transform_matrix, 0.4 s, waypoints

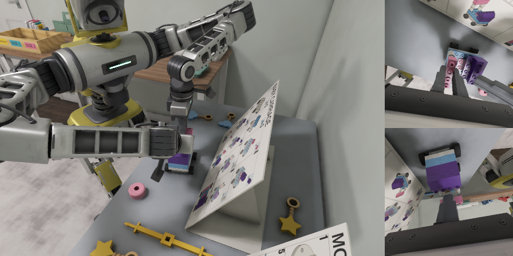R 352 11 125, -44 62 -65, -82 -58 0, 0. L 314 67 119, 0 0 -100, 58 -82 0, 15. Base. Camera 744 -332 574, -55 57 -61, 72 70 0
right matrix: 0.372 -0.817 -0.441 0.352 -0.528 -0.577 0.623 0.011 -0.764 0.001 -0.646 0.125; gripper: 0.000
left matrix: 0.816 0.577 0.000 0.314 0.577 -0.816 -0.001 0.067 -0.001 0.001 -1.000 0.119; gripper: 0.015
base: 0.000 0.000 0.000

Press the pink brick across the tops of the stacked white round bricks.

right matrix: 0.368 -0.819 -0.441 0.352 -0.529 -0.574 0.625 0.012 -0.765 0.003 -0.644 0.123
left matrix: 0.816 0.577 0.000 0.314 0.577 -0.816 -0.002 0.067 -0.001 0.001 -1.000 0.119; gripper: 0.000
